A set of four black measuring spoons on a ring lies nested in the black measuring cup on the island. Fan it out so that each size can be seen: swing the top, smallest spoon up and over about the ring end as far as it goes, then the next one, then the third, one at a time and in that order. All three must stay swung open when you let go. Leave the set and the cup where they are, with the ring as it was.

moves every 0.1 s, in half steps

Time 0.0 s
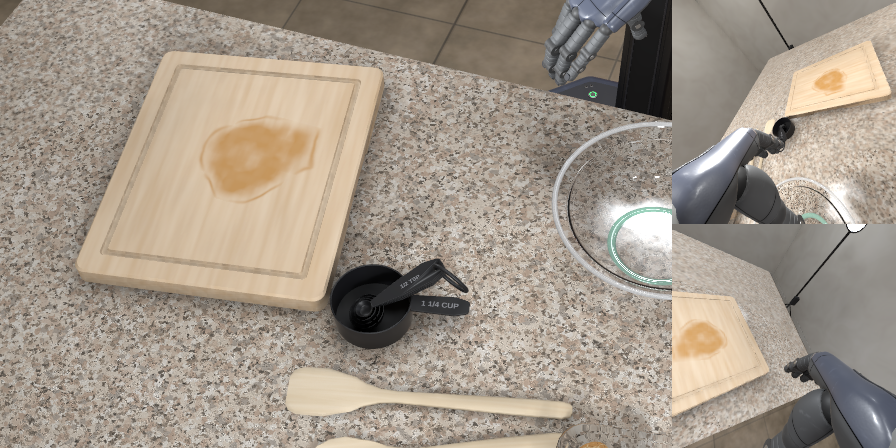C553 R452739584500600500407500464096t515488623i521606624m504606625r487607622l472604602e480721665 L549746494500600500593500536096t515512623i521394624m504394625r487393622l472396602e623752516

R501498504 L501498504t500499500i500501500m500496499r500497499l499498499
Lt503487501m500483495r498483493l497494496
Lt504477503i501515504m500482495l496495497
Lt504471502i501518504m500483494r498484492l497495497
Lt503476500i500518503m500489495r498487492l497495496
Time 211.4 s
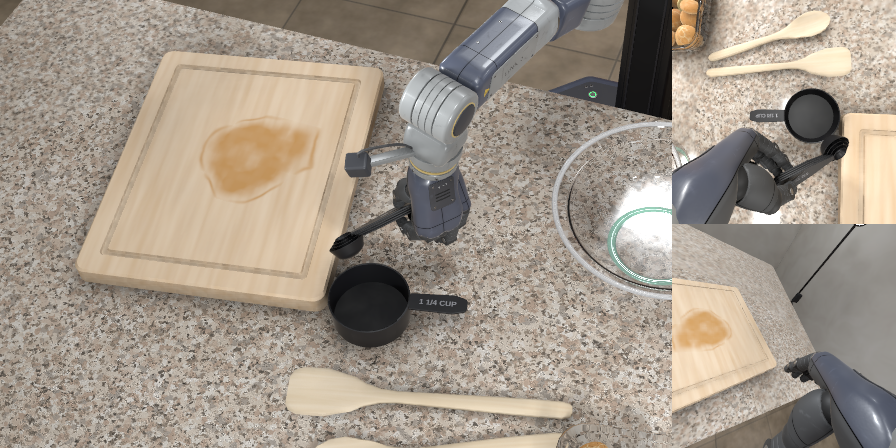C553 R452754584500600500407500464096t515488623i521606624m504606625r487607622l472604602e480736665 L488788470465574557470434568008t516464624i521440626m504442625r488414622l474414607e551741518

L504502501513478509500
L506502500516474512500
L504502501516474512500
L504502499515474510500
L502500499515476510500
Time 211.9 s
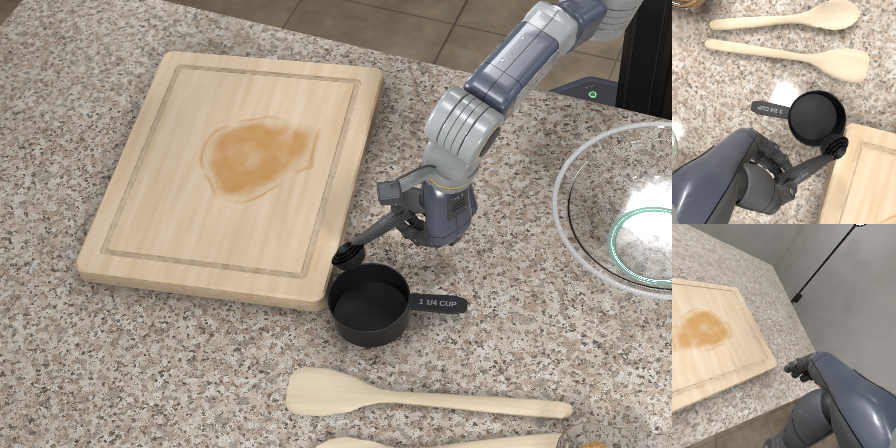C553 R452754584500600500407500464096t515488623i521606624m504606625r487607622l472604602e480736665 L487789468447564556463423552008t516464624i521440626m504442625r488414622l474414607e555743515

L501500498515476510500
L503500497515474510500
L504502499515474510500
L504502499515474510500
L502500499515476510500
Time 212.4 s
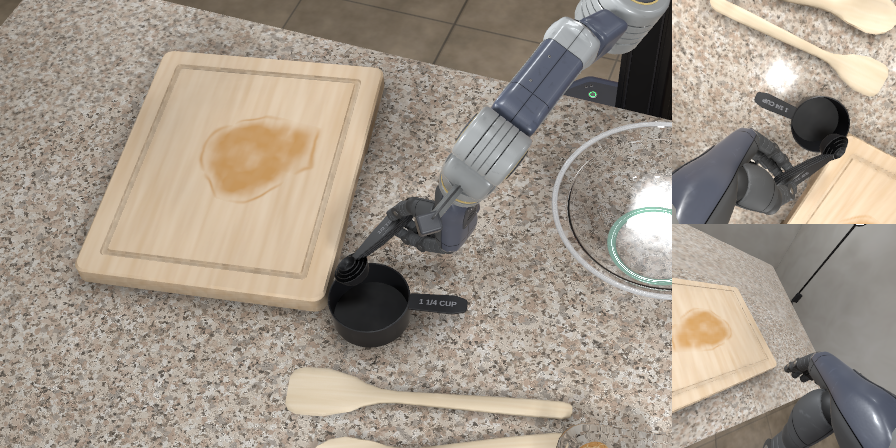C553 R452754584500600500407500464096t515488623i521606624m504606625r487607622l472604602e480736665 L486789466427548549461412528008t516464624i521440626m504442625r488414622l474414607e561747512

L502502501515476510500
L501500502515474510500
L502500499515474510500e533518491
L502500499514474513500
L502502499516474512500
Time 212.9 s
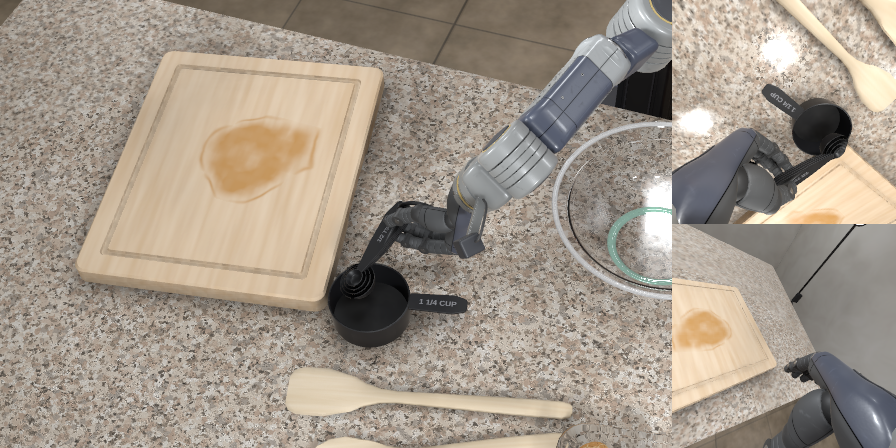C553 R452754584500600500407500464096t515488623i521606624m504606625r487607622l472604602e480736665 L485790464413534535466406506008t516464624i521440626m504442625r488414622l474414607e571754509

L502502499515476510500
L500502500513478509500
L501498502508486506500
hold
L501498504
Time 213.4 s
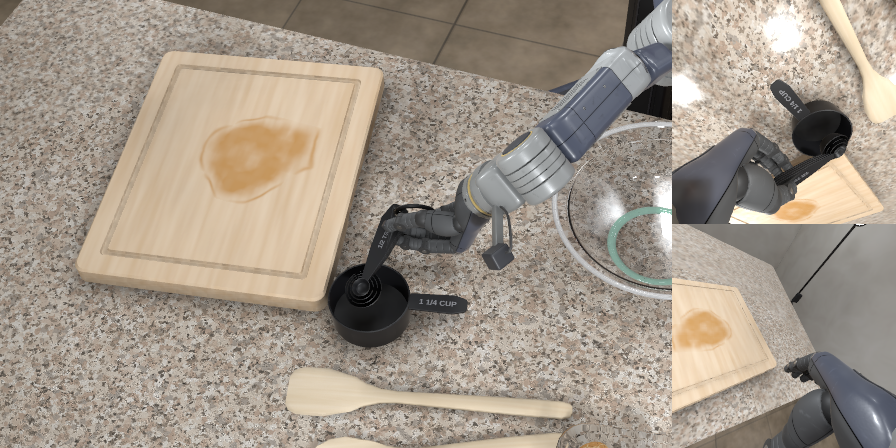C553 R452754584500600500407500464096t515488623i521606624m504606625r487607622l472604602e480736665 L485790463406525524472404491008t516464624i521440626m504442625r488414622l474414607e577759508

L501498504500500500500
hold
L503500503
L501514504
L501528504499500502500
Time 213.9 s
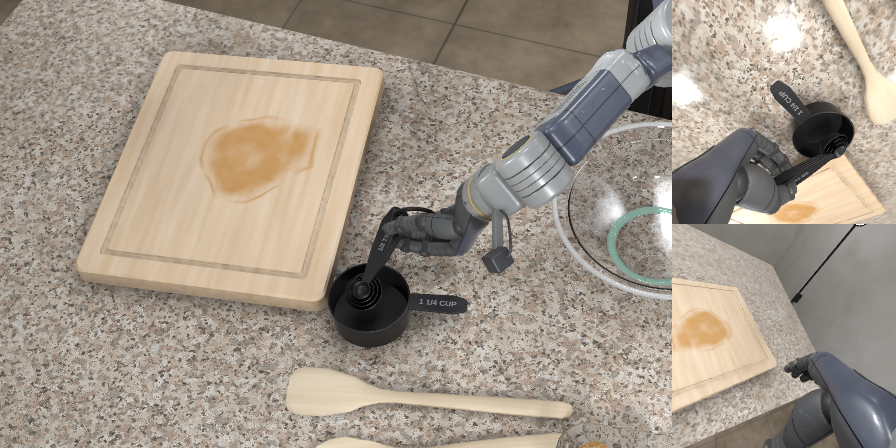C553 R452754584500600500407500464096t515488623i521606624m504606625r487607622l472604602e480736665 L485791463406525524472404491008t516464624i521440626m504442625r488414622l474414607e577760508

L499532504
L501530504
L502524506499502502500
L502518506
L501514504
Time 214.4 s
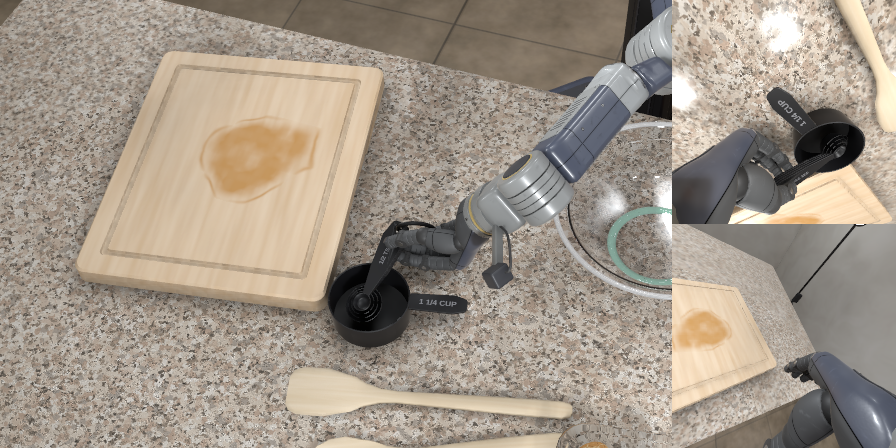C553 R452754584500600500407500464096t515488623i521606624m504606625r487607622l472604602e480736665 L485800463406523524474404492008t516464624i521440626m504442625r488414622l474414607e577764509

L501512504
L501510504
L501508504
L503504503
L503502503
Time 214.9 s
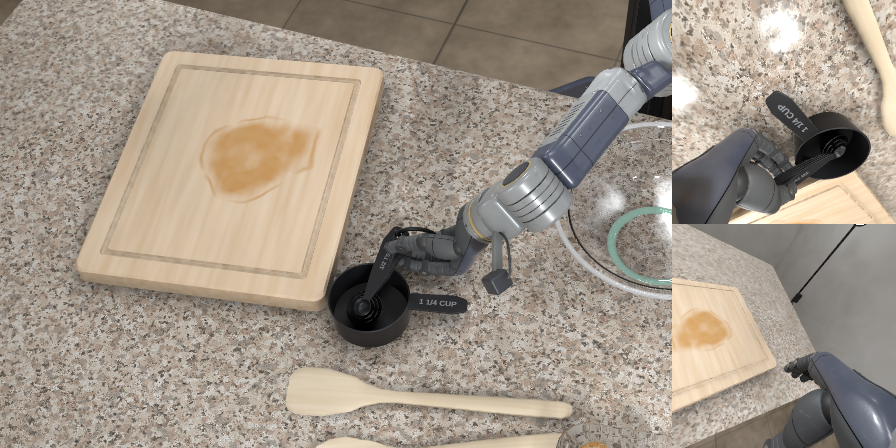C553 R452754584500600500407500464096t515488623i521606624m504606625r487607622l472604602e480736665 L485803463406523524474404492008t516464624i521440626m504442625r488414622l474414607e577766510

hold
hold
hold
Lt502502500i499499500m500499500r500497500l500501500
Lt504502500
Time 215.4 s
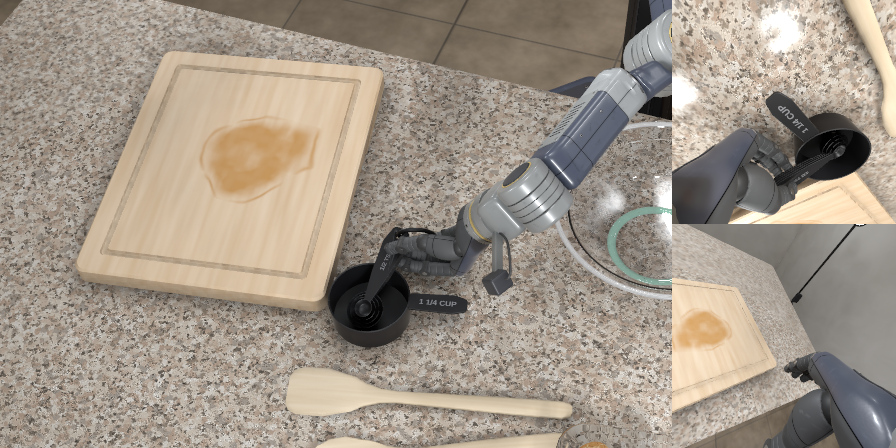C553 R452754584500600500407500464096t515488623i521606624m504606625r487607622l472604602e480736665 L485803463406523524474404492009t517465624i520439626m504441625r488412622l474415607e577766510

Li499499500
Lt501502500i500499500m500499500r500497500
Lt498503500m500499500l500501500
Lt498503500i501499500m500499500r500497500
Lt498503500m500499500
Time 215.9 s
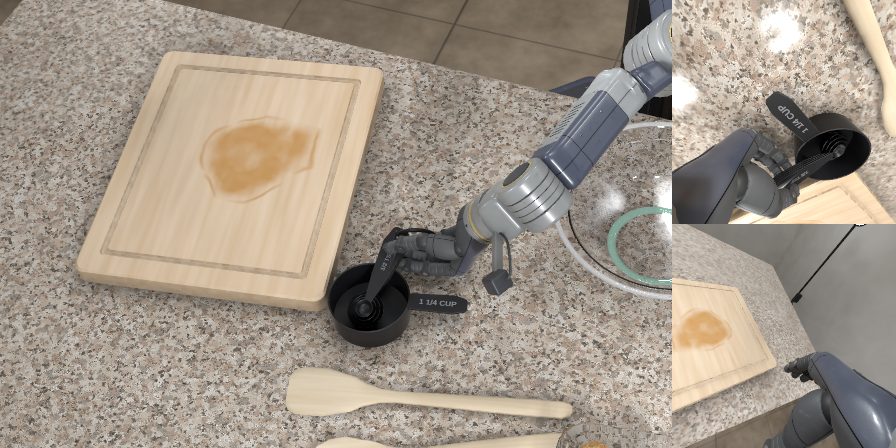C553 R452754584500600500407500464096t515488623i521606624m504606625r487607622l472604602e480736665 L485803463406523524474404492014t517468624i521437626m504440625r488408622l474416607e577766510

Lt499504500i500499500m500499500
Lt499504500i500499500m500499500l500501500
Lt499504500i500499500m500499500
Lt499504500i500499500m500499500
Lt499503500i500499500
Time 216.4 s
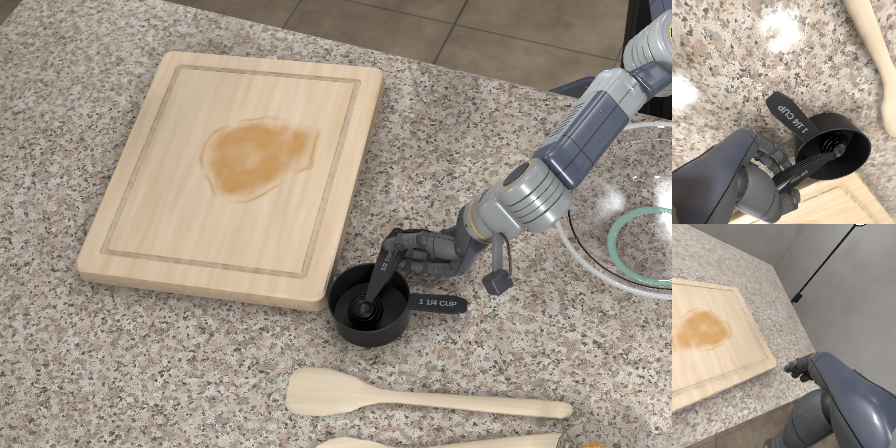C553 R452754584500600500407500464096t515488623i521606624m504606625r487607622l472604602e480736665 L485803463406523524474404492022t516474624i521436626m504438625r488407622l474417607e577766510

Lt499503500i500499500m501499500l500501500
Lt499503500i500499500
Li500499500m500499500
Li500499500m500499500
Li500499500m500499500
Li500499500m500499500
Li500493499m500492500l501504502
L508498500
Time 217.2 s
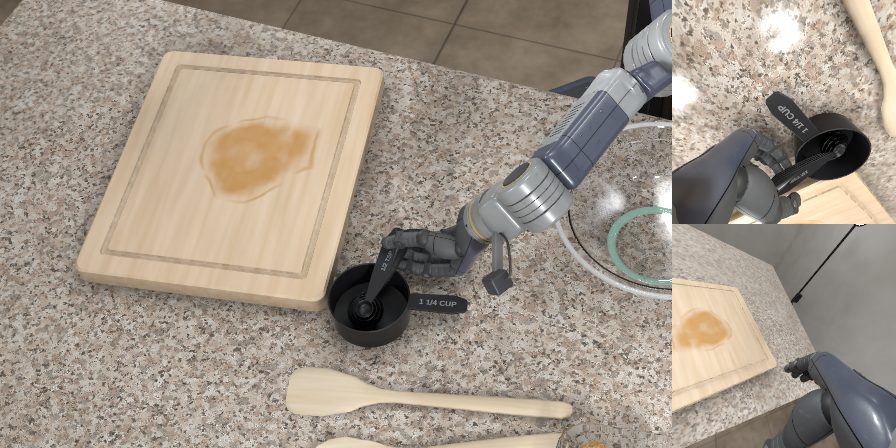C553 R452754584500600500407500464096t515488623i521606624m504606625r487607622l472604602e480736665 L485803463406523524474404492031t515478624i521431626m504433625r488407622l475419608e577766510

L513498494l501502502
L517498493l500498501
L517496493l500496500
L519496493l499495500
L521496492l499495500
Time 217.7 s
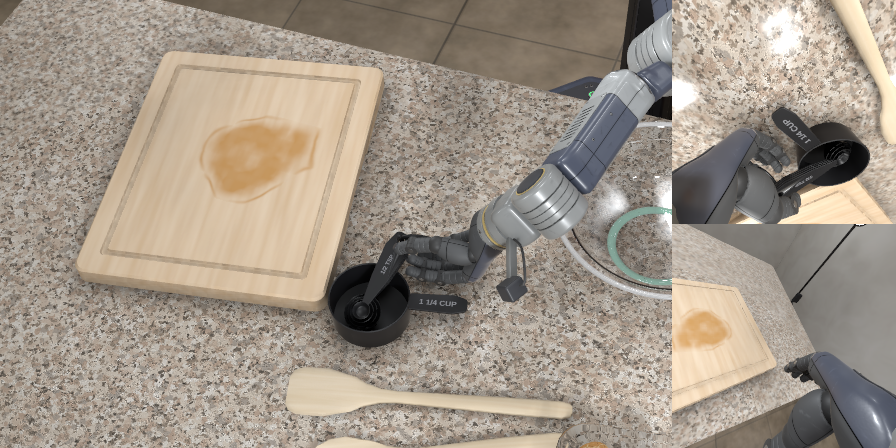C553 R452754584500600500407500464096t515488623i521606624m504606625r487607622l472604602e480736665 L489803460406523524474404492034t515478624i521427625m504429625r488407622l474415609e578766509

L521496492l499496500
L516494491l499495499
L514486490l499494498
L510478491l499494498
L508470493
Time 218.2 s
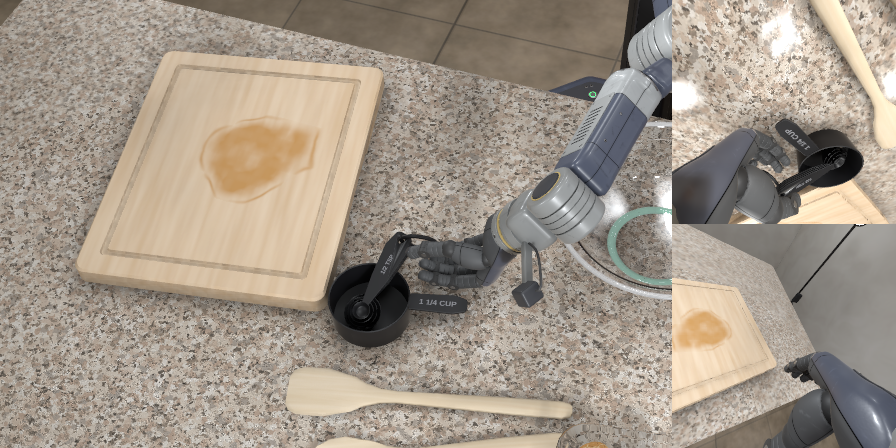C553 R452754584500600500407500464096t515488623i521606624m504606625r487607622l472604602e480736665 L493800457406523524474404492034t515478624i521427625m504429625r488407622l473407608e578763509

L507466494
L504458499494500493500l500499500e496468495
L501454504487500485500
L501454504485500484500l500499500
L499460504486500481500
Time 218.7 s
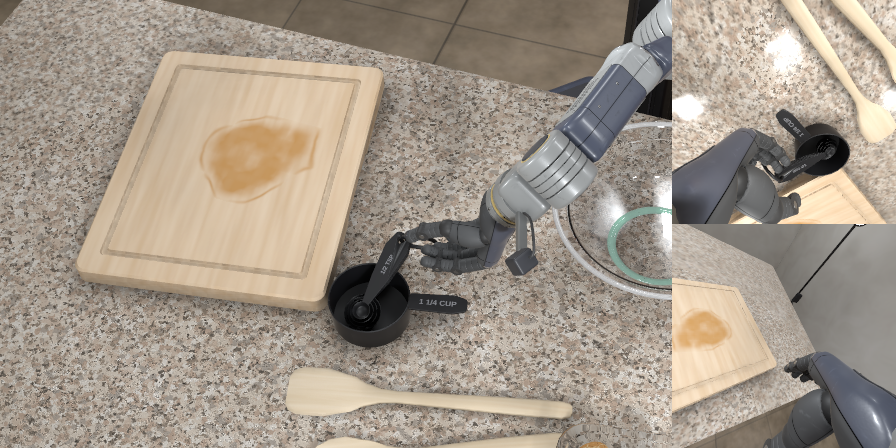C553 R452754584500600500407500464096t515488623i521606624m504606625r487607622l472604602e480736665 L493789456409535522464407500034t515478624i521427625m504429625r488407622l472405607e578755508

L497468505483500478500
L492476509478502475500
L492480509478502473500
L491480511478500473500
L490484515477500471500
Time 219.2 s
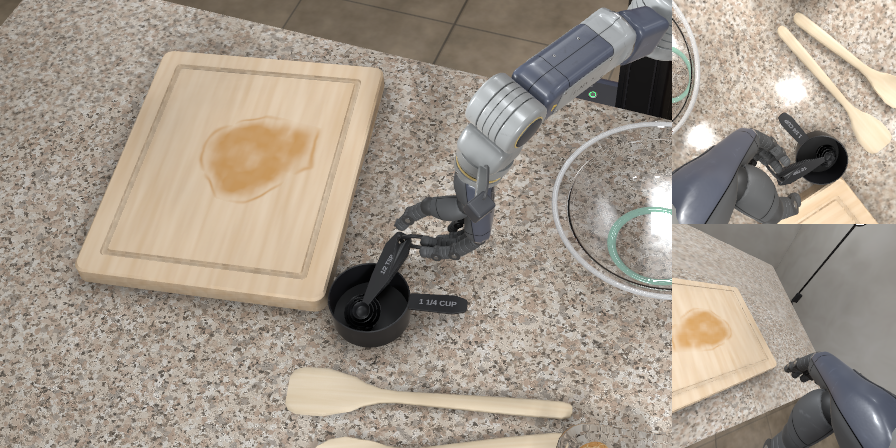C553 R452754584500600500407500464096t515488623i521606624m504606625r487607622l472604602e480736665 L491784457421560513443420518034t515478624i521427625m504429625r488407622l473406607e574746508

L488488516479500471500
L488490516480500473500
L490492515478502473500e467472514
L490492515478502475500
L490494515481500476500
